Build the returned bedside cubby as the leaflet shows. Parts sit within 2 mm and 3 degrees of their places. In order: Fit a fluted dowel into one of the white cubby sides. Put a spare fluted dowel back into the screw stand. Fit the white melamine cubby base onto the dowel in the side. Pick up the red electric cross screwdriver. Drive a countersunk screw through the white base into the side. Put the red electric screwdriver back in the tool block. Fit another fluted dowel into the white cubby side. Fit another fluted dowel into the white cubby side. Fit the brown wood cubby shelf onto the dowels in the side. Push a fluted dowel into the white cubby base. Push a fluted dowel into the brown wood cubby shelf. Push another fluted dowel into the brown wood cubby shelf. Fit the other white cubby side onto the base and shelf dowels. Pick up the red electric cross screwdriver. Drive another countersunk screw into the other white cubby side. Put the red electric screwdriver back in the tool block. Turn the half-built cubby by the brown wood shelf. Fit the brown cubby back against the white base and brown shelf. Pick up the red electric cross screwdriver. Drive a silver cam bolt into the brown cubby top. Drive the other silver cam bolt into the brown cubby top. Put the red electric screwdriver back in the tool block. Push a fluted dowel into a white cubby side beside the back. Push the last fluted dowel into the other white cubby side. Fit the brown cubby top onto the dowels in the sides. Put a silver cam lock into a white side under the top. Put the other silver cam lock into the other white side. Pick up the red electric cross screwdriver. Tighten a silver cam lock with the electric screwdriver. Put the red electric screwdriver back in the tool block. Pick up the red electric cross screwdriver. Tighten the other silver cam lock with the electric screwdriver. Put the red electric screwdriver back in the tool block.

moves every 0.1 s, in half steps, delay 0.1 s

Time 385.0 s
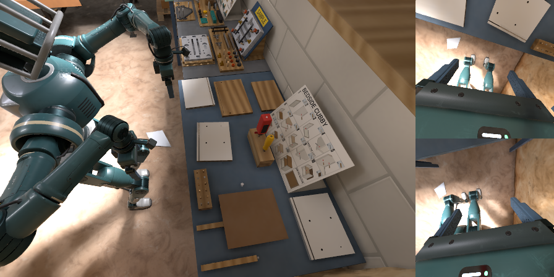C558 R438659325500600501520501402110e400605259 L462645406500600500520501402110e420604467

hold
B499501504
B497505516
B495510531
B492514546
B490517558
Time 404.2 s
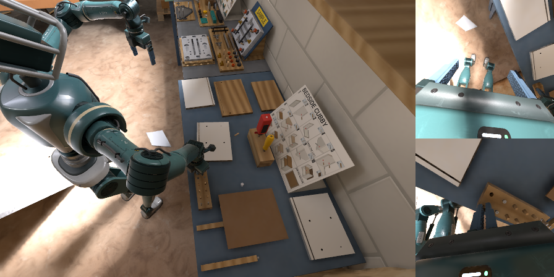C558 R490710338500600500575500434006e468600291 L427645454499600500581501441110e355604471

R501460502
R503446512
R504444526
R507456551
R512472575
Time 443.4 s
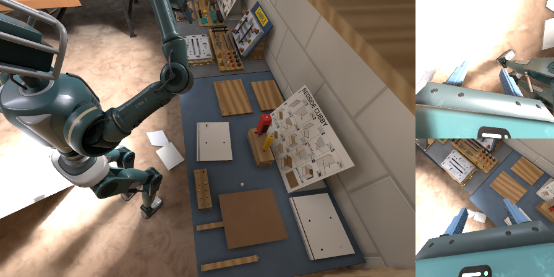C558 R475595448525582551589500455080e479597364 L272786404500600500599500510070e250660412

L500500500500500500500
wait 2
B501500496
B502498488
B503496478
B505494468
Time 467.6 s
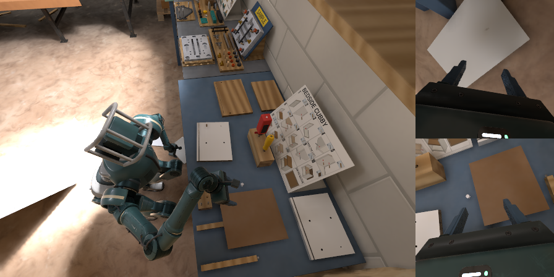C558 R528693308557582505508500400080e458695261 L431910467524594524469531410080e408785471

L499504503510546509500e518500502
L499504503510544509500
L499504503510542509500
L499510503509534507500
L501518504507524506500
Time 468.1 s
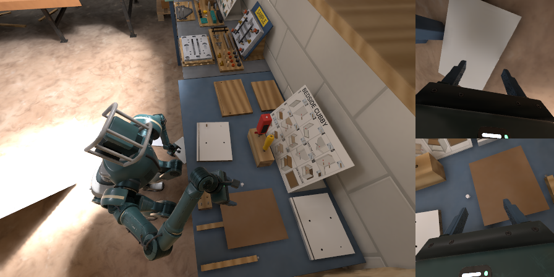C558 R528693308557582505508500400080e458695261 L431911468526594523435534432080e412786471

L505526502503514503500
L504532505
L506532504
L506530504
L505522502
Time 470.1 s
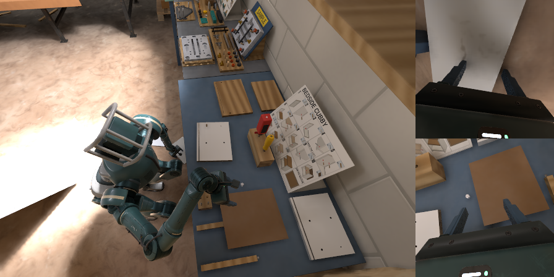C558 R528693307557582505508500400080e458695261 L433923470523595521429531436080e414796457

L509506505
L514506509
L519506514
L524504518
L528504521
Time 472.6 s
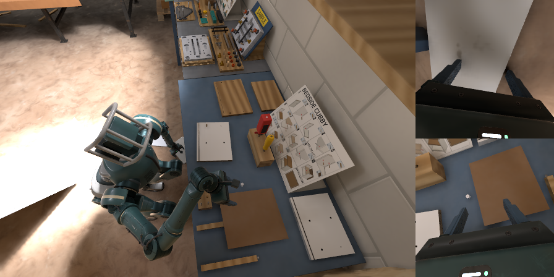C558 R528693308557582505508500400080e458695261 L433922473519597515428524435100e415794460

hold
hold
L501502502
L502502506
L504504505
L504504505
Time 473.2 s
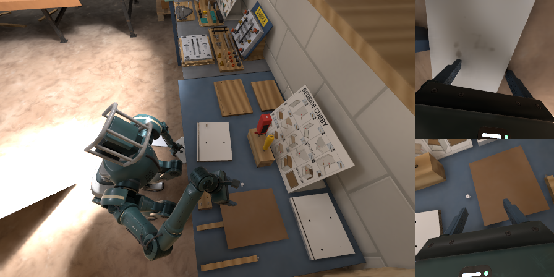C558 R528693308557582505508500400080e458695261 L434923474519597515428524435100e415795459

L503504503
hold
hold
hold
L501500502501500502500
L504500505
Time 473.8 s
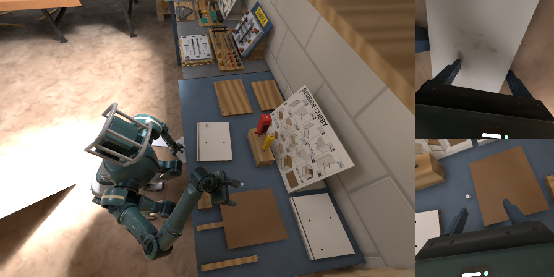C558 R528693308557582505508500400080e458695261 L434923475519597516428524435100e416796458

L510500509
L510500509
L513496510
L513494510504500499500
L513488512507500495500
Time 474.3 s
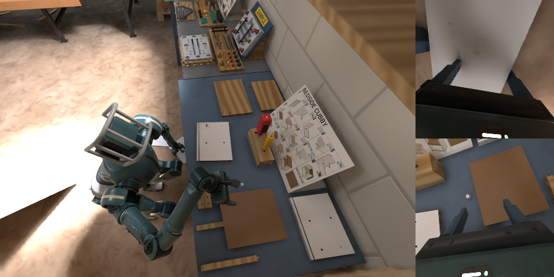C558 R528693308557582505508500400080e458695261 L435923475517597515427523435101e417796458

L511480511508498493500
L509474512509498490500
L509472512511498489500
L511474511511500489500e501480525
L512474508509500490500e502482521
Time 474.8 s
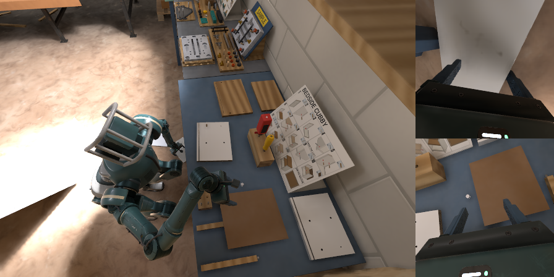C558 R528693308557582505508500400080e458695261 L435918475524595521429532437101e416791465

L510474509509500490500
L510474509509498490500
L510478509507498491500
L510482509508500493500
L508488510
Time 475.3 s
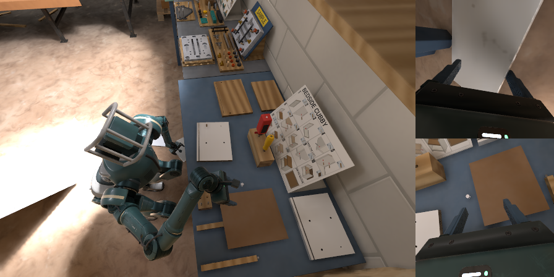C558 R528693308557582505508500400080e458695261 L436913475528592526431538439101e415787469

hold
L508496510
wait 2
L508492510504498494500
L510486509507498491500
L513476512510498487500
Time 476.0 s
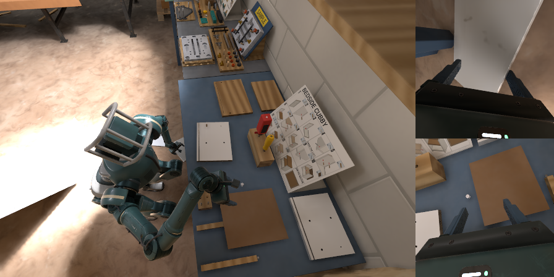C558 R528693308557582505508500400080e458695261 L436912476530591527432541439101e414787470

L516468513513498484500
L520466518514498481500
L524466523515498483500
L531466529515498483500
L534468532516498481500
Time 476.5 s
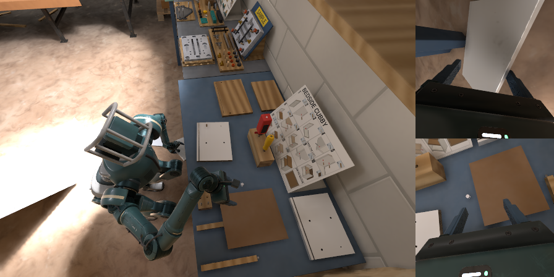C558 R528693308557582505508500400080e458695261 L437904477539585535437553443101e412783473

L536470531518500480500
L526472522515500483500
L527474526515498483500
L523478521514498486500
L517486515509500490500
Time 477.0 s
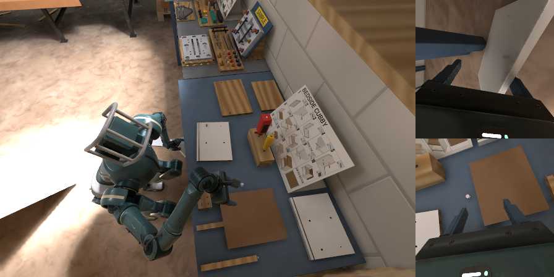C558 R528693308557582505508500400080e458695261 L445897484551573546447569451100e412783473

L507494508504500494500
L503498503
hold
hold
L500500500500500500460
L500500500500500500460
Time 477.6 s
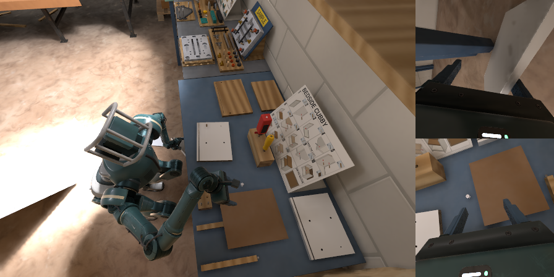C558 R528693308557582505508500400080e458695261 L446896485553571547448571452100e412784473

L500500500500500500460
L500500500500500500460
L500500500500500500460
L500500500500500500460
L500500500500500500460
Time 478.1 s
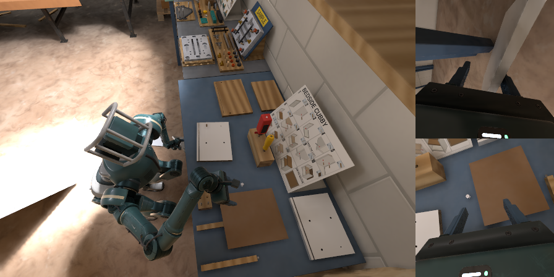C558 R528693308557582505508500400080e458695261 L446896485553571547448571452055e412784473

L500500500500500500460
L500500500500500500460
hold
hold
hold
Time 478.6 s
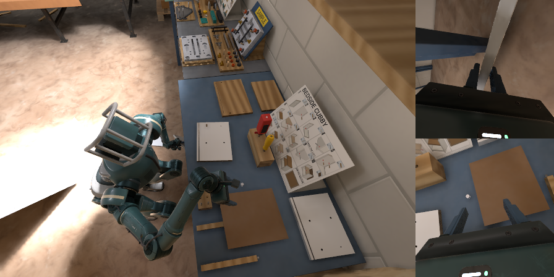C558 R528693308557582505508500400080e458695261 L444897483551573546446568451022e411783473

hold
L511494513505500491500
L511498511
L511500511504500490500
L513500510
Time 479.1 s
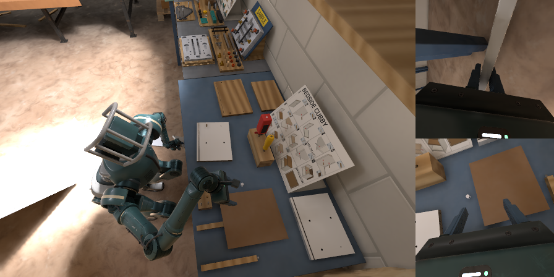C558 R528693308557582505508500400080e458695261 L443899482549576543443565450018e411783473

L514500509506500489500
L515502511506500489500
L515502511504502490500
L515506511
L514508509501500491500
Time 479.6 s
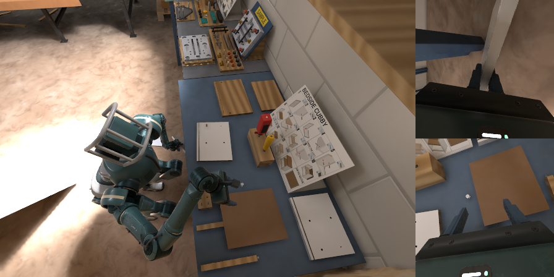C558 R528693308557582505508500400080e458695261 L442900482550575543442566452016e411785471

L514508507499500492500
L514510509
hold
hold
L517508510
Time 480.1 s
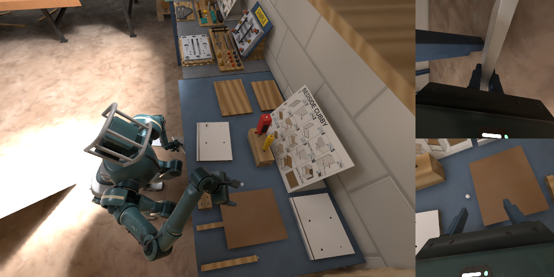C558 R528693308557582505508500400080e458695261 L441901481552574543443567454016e410786470

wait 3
L516504509
L513500506
L509490501
L502480495
L492468490e500478522
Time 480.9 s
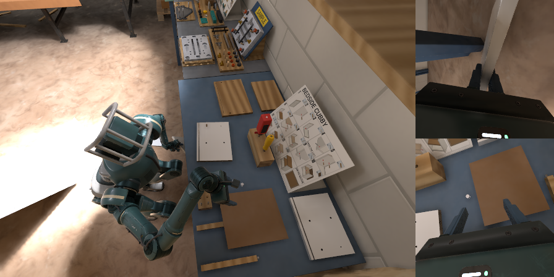C558 R528693308557582505508500400080e458695261 L442899481552575542443567452016e410784472

L483464485
L483464483500502500500
L479464485499504503500
L471462488496508510500
L465464488490512519500
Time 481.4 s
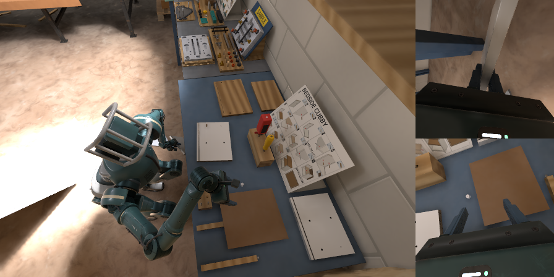C558 R528693308557582505508500400080e458695261 L435889476549579537438562452016e410776480

L458462493489516526500
L452462493486520529500
L452462493484522530500
L451462491485520532500
L451462491485520532500
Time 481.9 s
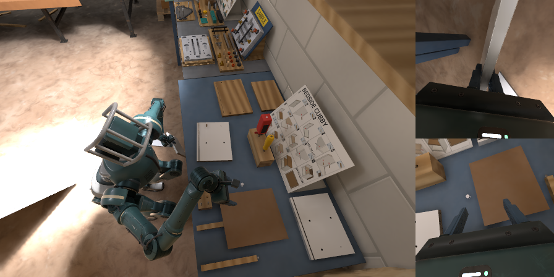C558 R528693308557582505508500400080e458695261 L424880474531593519417536458016e414758490

L452462493485520532500
L450460494487520531500
L452460493486520529500
L461468494488516524500
L471476497490512519500
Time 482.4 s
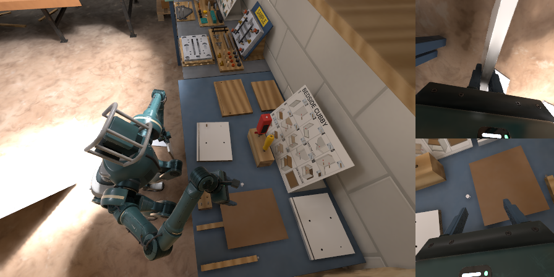C558 R528693308557582505508500400080e458695261 L410870472503600501404504473016e418744494

L481484497494506511500
hold
L500498500500502500500
L500498500
hold
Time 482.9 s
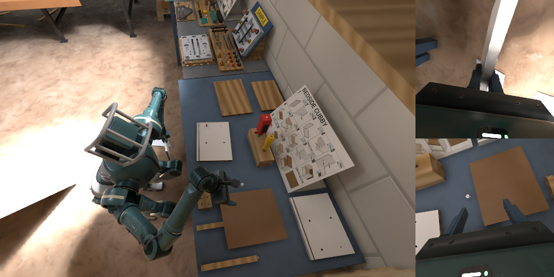C558 R528693308557582505508500400080e458695261 L409869472500600499403500475016e418742494

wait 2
R500496500 L500494500
R500490500e500490500 L500488500e502488499
R500484500e499482498 L500482500e502482499
R499478498e499478498 L500476500e502476499
R499474498e500472500 L500468500e500470500
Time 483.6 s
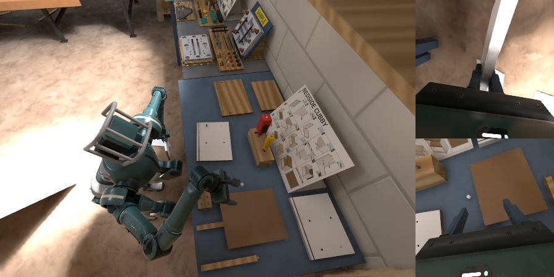C558 R528690308557582505508500400080e458691261 L409866472500600499403500475016e419738494

R500466500e500464500 L501460502e500462500
R500458500e500458500 L500456500e500456500
R500454500e501456502 L502452499e500454500
R500448500e500454504 L499446498e501448502
R500452500e500456504 L500450500e501450502
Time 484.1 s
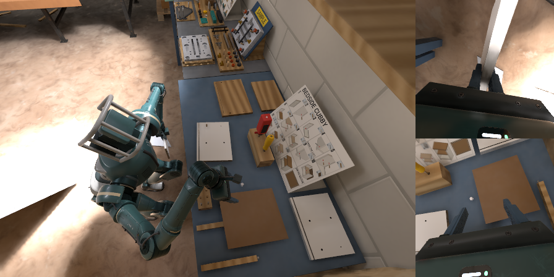C558 R528679308557582505508500400080e458680262 L409855472500600499403500475016e419726494

R500458500e500460500 L500456500e500456500
R499458498e500458500 L500456500e500456500
R499462498e499460498 L500458500e500458500
R500462500e499462498 L501458502e502458499
R500460500e500460500 L500456500e502458499
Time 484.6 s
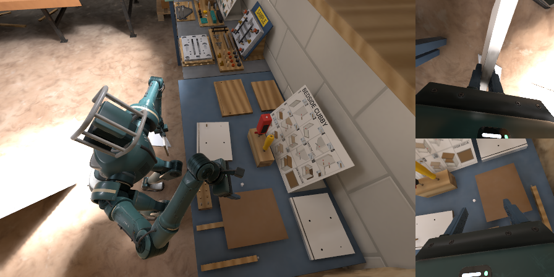C558 R528666308557582505508500400080e458669262 L409842472500600499403500475016e419715494

R500460500e500460500 L500458500e500458500
R500460500e500460500 L498458501e500458500
R502460499e500460500 L500458500e500458500
R499458498e500458500 L500454500e500456500
R499460498e499458498 L500456500e500456500
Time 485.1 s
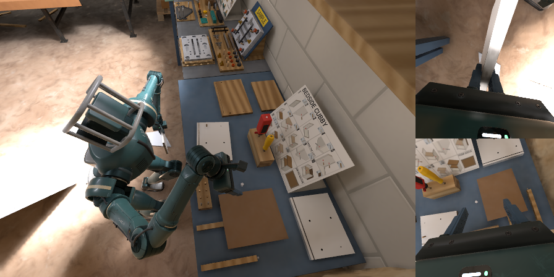C558 R528656308557582505508500400080e458658262 L409832472500600499403500475016e419704494

R500456500e500458500 L500454500e500454500
R500458500e500458500 L500456500e500456500
R500460500e500460500 L500456500e500456500
R499462498e499460498 L502458499e500458500
R500458500e500458500 L500454500e500456500
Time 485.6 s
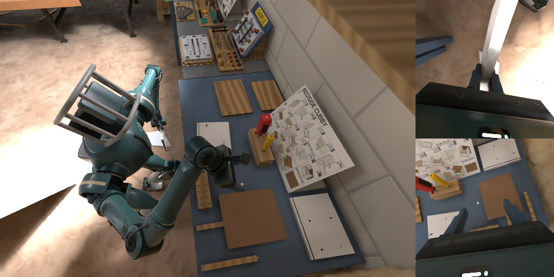C558 R528645308557582505508500400080e458646262 L409820472500600499403500475016e419693494

R500458500e500458500 L500456500e500456500
R500460500e500460500 L500458500e500458500
R502462499e500460500 L500458500e500458500
R499458498e500458500 L500454500e500454500
R499458498e500458500 L500454500e500456500
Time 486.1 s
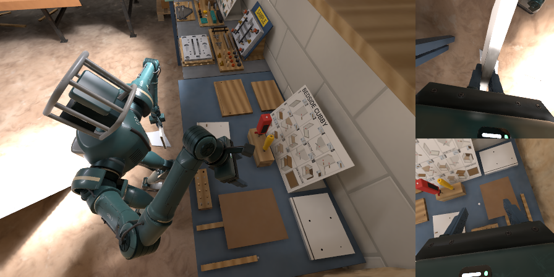C558 R528634308557582505508500400080e458635262 L409809472500600499403500475016e419681494

R500458500e500458500 L500456500e502456499
R500456500e500458500 L500454500e502456499
R500456500e500456500 L500454500e500454500
R500458500e500458500 L498454501e500454500
R500458500e500458500 L500456500e500456500
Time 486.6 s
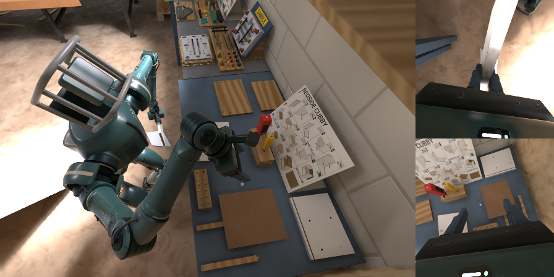C558 R528621308557582505508500400080e458623262 L409796472500600499403500475016e419670494

R500460500e499460498 L502458499e500458500
R499460498e500458500 L500456500e500456500
R499458498e500458500 L500454500e500454500
R499458498e500458500 L500454500e500454500
R500458500e500458500 L500456500e500456500
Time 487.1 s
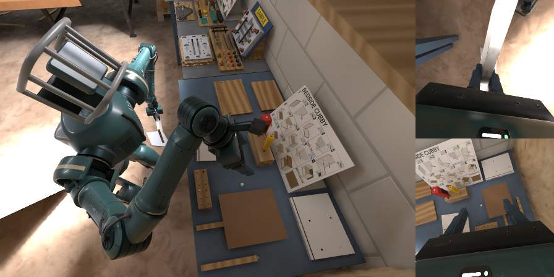C558 R528609308557582505508500400080e458612262 L409785472500600499403500475016e419658494

R502460499e500458500 L500458500e500458500
R502458499e500458500 L500456500e500456500
R500460500e500458500 L500456500e500456500
R500464500e499462498 L500460500e500460500
R499470498e500466496 L500468500e500468500
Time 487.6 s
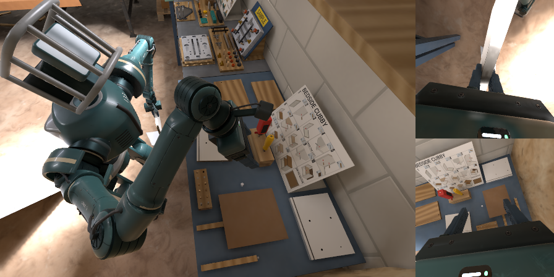C558 R528600308557582505508500400080e458601262 L409775472500600499403500475016e419647494

R499478498e500474496 L500474500e499474498
R500484500e501482497 L501480497
R500490500 L499488498
hold
R500498500
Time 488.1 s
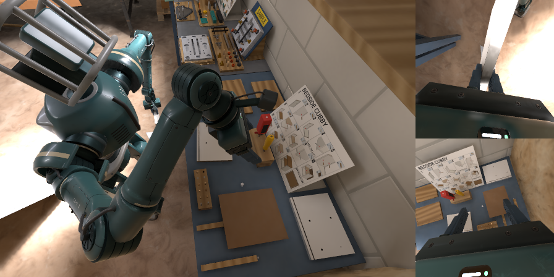C558 R528595308557582505508500400080e458597261 L409771472500600499403500475016e419644494

hold
hold
L504490494496498501500
L510484487492498501500
L521472472484496502500
L528458457474494504500
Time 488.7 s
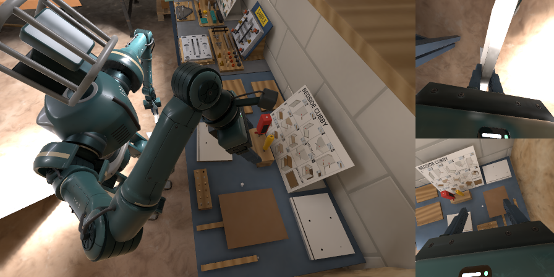C558 R528595308557582505508500400080e458597261 L411768469499600492404497473016e419641494

L537444447467492503500
L543436440464492501500
L543428435463492500500
L543424435461492500500
L544418437460492497500
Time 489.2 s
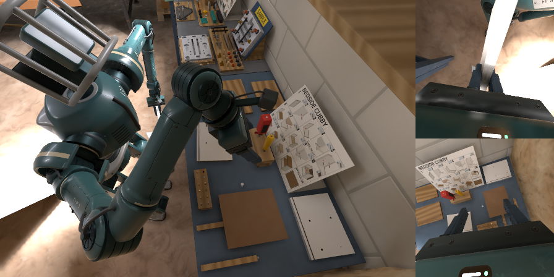C558 R528595308557582505508500400080e458597261 L421753455499593463406487470016e420627495

L541414441462494496500
L543410440461494494500
L541402430454494492500
L543396425448494488500
L542392427449496486500
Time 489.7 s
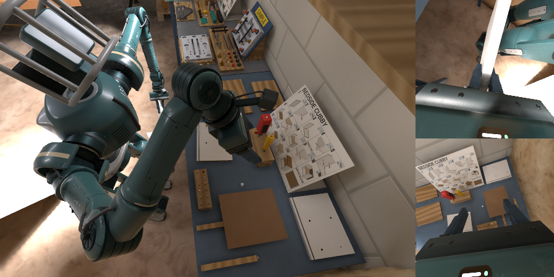C558 R528595308557582505508500400080e458597261 L432729441506577437407481468016e416613493

L537388430445498487500
L532386435445498485500
L531380436442500484500
L526388457454500486500
L525392464464498484500e470474488
